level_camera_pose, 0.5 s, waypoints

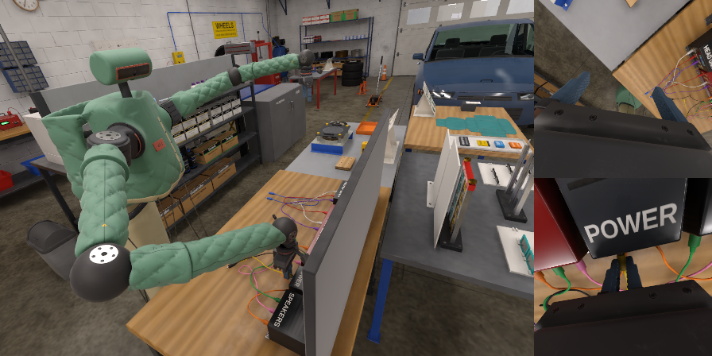R 0 774 645, 0 100 0, -48 0 -88, 12. L 201 345 1536, -1 100 0, 10 0 -99, 110. Base. Camera 814, -5 49 87, 100 10 0
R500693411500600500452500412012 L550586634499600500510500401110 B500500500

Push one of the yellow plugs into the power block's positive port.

R502693410500600500452500412000
